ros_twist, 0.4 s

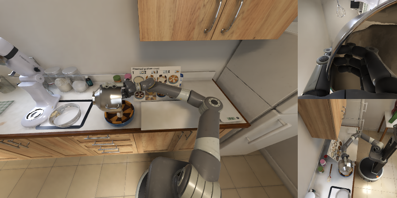R 425 509 262, -48 88 5, -2 4 -100, 3, tips 0 -49 188, 30 -19 136, 0 -22 135, -30 -15 139. Base. Head 11 47. Camera 19 172 694, 67 13 -73, 18 -98 0

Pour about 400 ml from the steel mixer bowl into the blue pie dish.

twist: {linear: {x: 0.018, y: -0.030, z: 0.003}, angular: {x: 0.17, y: 0.10, z: 0.00}}
gripper: {position: 0.000}
thumb: {thumb_x: 0.000, thumb_y: 0.000, thumb_z: 0.000}
index: {index_x: 0.000, index_y: 0.000, index_z: 0.000}
middle: {middle_x: 0.000, middle_y: 0.000, middle_z: 0.000}
ring: {ring_x: 0.000, ring_y: 0.000, ring_z: 0.000}
cmd_vel: {linear: {x: 0.000, y: 0.000}, angular: {z: 0.000}}
head: {pan: 0.00, tilt: 0.00}
